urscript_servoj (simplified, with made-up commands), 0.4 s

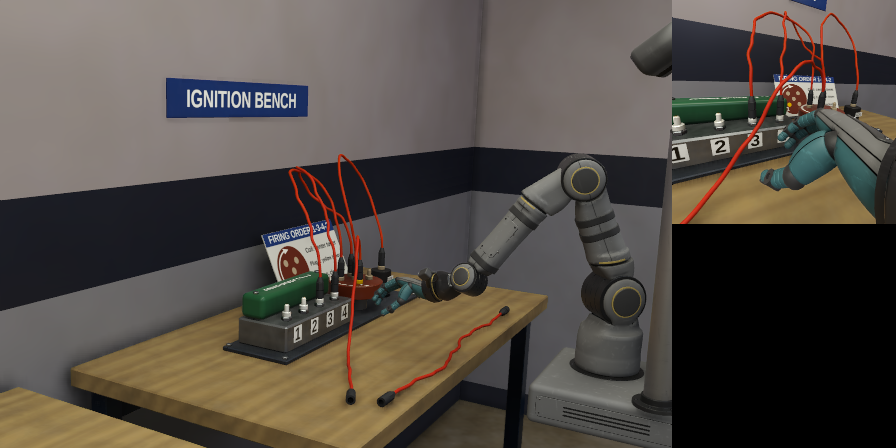R joints -39 13 -17 132 43 -37 27, 533 131 98, 64 40 -65, 69 -67 27, 42, tips 12 12 105, 18 67 105, 3 67 105. Torso joints 525. Base. Camera -188 1631 556, 48 -86 -16, -87 -50 3
servoj([-0.6879, 0.2220, -0.2952, 2.2980, 0.7541, -0.6418, 0.4727])
rq_move(122)
set_thumb([0.012, 0.012, 0.105])
set_index([0.018, 0.067, 0.105])
set_middle([0.003, 0.067, 0.105])
set_torso([0.525])
set_base([0.000, 0.000, 0.0000])

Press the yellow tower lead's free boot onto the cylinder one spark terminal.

servoj([-0.7552, 0.2309, -0.2135, 2.2513, 0.6499, -0.5333, 0.3686])
set_middle([0.003, 0.066, 0.105])
set_base([0.000, 0.000, 0.0001])
